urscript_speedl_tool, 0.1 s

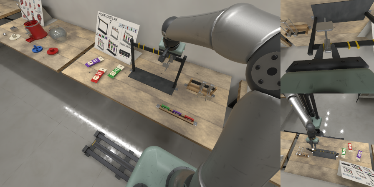R 168 420 531, 23 87 43, -87 0 49, 26. Base. Camera 693, 0 83 56, 100 0 0

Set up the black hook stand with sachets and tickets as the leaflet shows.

speedl(in_tool([0.008, -0.085, -0.067, 0.00, 0.00, 0.00]), a=5)
rq_move(195)
set_base([0.000, 0.000, 0.00])
